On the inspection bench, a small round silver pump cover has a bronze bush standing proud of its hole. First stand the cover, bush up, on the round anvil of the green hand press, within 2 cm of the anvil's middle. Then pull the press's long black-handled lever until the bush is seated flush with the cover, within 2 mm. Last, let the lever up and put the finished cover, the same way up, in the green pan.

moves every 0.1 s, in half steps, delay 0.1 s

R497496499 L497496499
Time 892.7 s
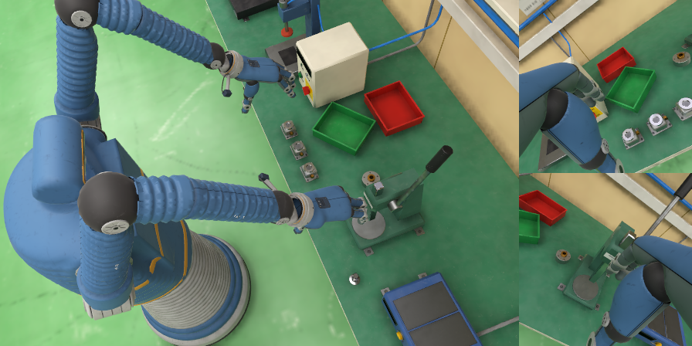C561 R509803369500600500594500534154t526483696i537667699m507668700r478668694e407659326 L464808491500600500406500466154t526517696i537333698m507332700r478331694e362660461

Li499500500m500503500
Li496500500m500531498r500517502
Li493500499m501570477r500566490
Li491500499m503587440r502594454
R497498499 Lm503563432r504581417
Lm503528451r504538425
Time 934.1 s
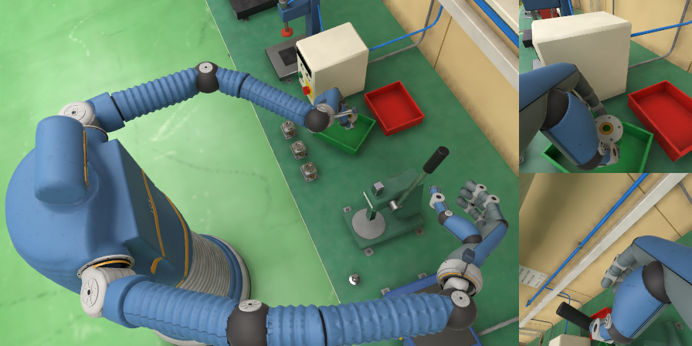C561 R588750361478522595594530515070t526527698i537623700m507623699r478623694e461719279 L539848492546588508517500401037t527468697i527383699m511428601r481431590e412774495

L496534501
L496558499
L497566499
L497562499
L496554499
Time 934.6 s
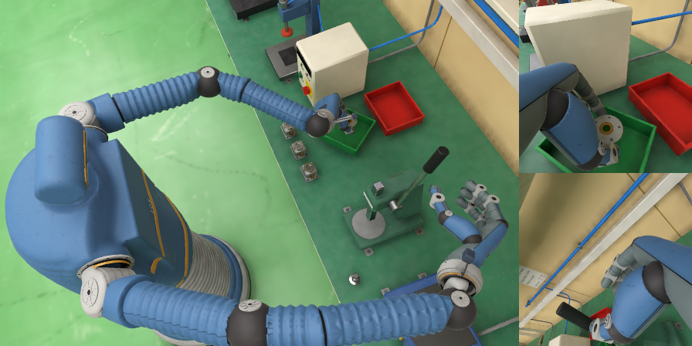C561 R588750362478522595594530515070t526527698i537623700m507623699r478623694e461719279 L539859492546589508517500401037t527468697i527383699m511428601r481431590e412779492

L496540501
L494528502
L494516500
hold
hold
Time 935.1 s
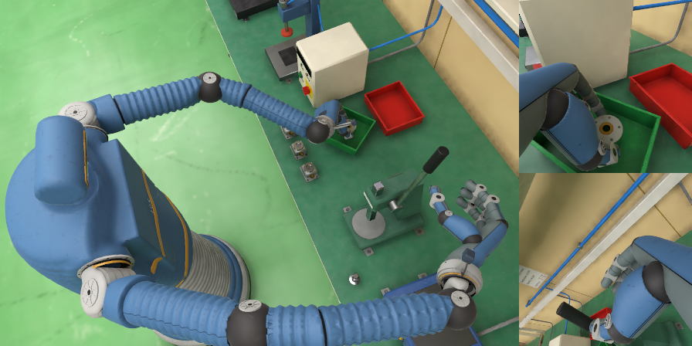C561 R588750361478522595594530515070t526527698i537623700m507623699r478623694e461718279 L539866492546588508517500401037t527468697i527383699m511428601r481431590e412782491

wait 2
L496498501t502485498i502516498
Lt500501500i500501500
Lt500501500i500499500
Lt500502500i500497500
Lt500503500i500496500
Lt500505500i500495500m500501505r500502504
Lt500504500m500501509r500503509
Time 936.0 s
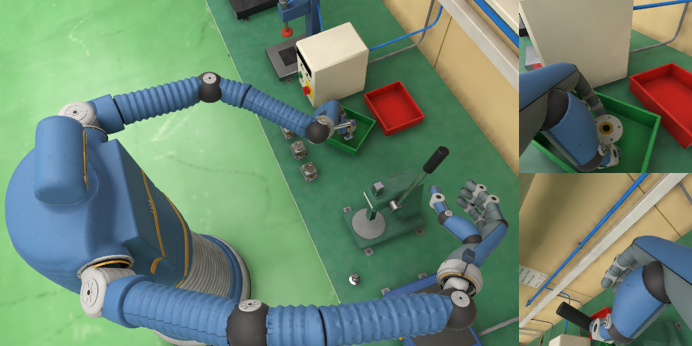C561 R588750361478522595594530515070t526527698i537623700m507623699r478623694e461719279 L539866492546588508517500401043t527472698i527379699m511428601r481431590e412782490

Lt500502500i500499500m500501509r500504511
Lt500499500m500500510r500502510
Lm500500509r500501507
Lm500501508r500500505
hold
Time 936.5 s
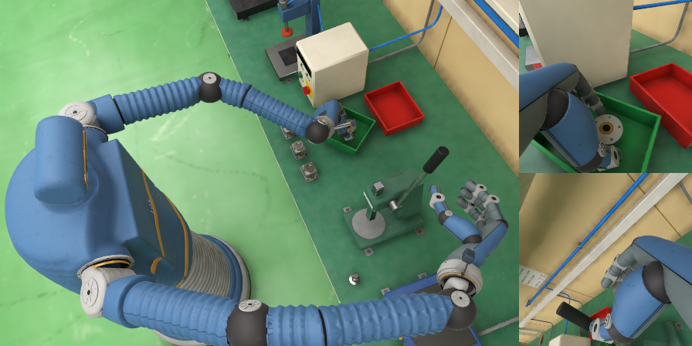C561 R588750361478522595594530515070t526527698i537623700m507623699r478623694e461719279 L539866492546588508517500401045t527474698i527377699m511429616r482435604e412782490

hold
Lm500500501
L496486501
L496470501
L496450501
L496436499
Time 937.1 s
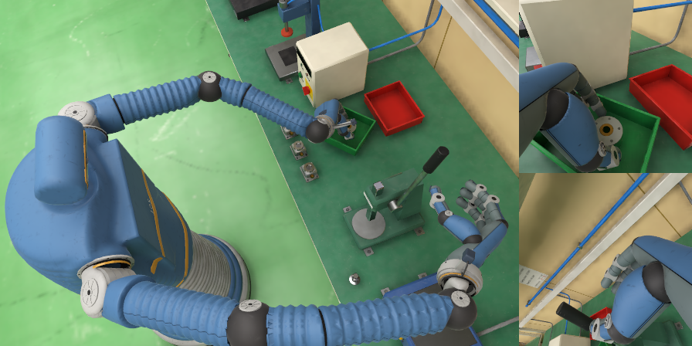C561 R588750362478522595594530515070t526527698i537623700m507623699r478623694e461719279 L539863492547588508517500401044t527474698i527377699m511430619r482435606e412780492

L494424500e507476495
L489412500
L485406499
L480404499
L480412499
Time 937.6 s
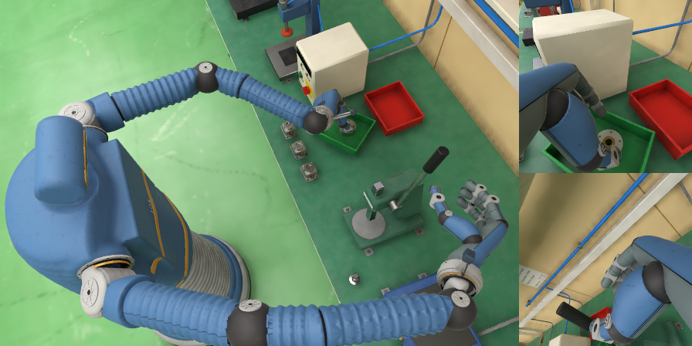C561 R588750361478522595594530515070t526527698i537623700m507623699r478623694e461719279 L538846492547588508517500401044t527474698i527377699m511430619r482435606e411772497

L483428500
L487450500
L492474501
hold
hold
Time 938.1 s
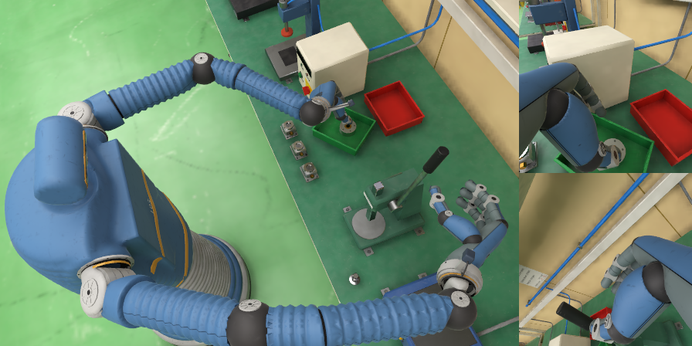C561 R588750361478522595594530515070t526527698i537623700m507623699r478623694e461719279 L536836492546588508517500401044t527474698i527377699m511430619r482435606e410767499

hold
hold
hold
hold
hold
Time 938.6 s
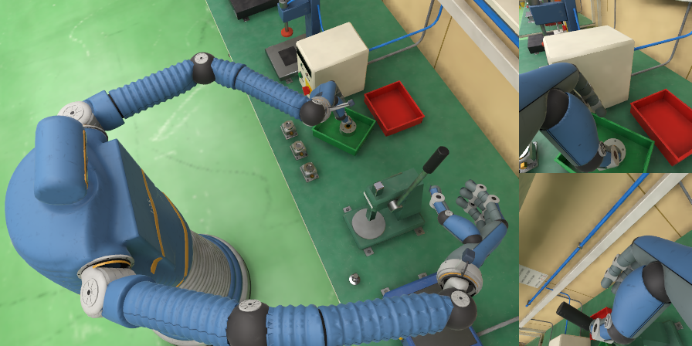C561 R588750361478522595594530515070t526527698i537623700m507623699r478623694e461719279 L535836492546588508517500401044t527474698i527377699m511430619r482435606e410767499

hold
hold
hold
hold
hold
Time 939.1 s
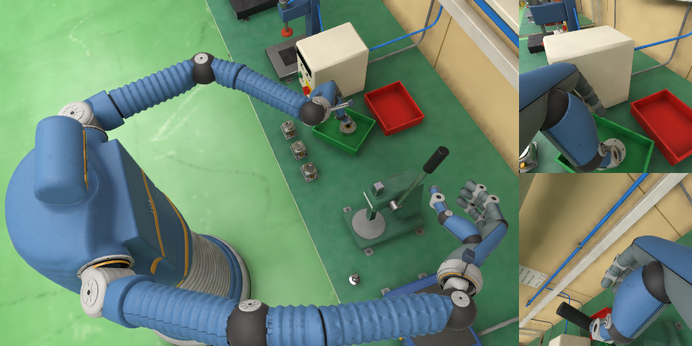C561 R588750361478522595594530515070t526527698i537623700m507623699r478623694e461719279 L536836492546588508517500401044t527474698i527377699m511430619r482435606e410767499

done
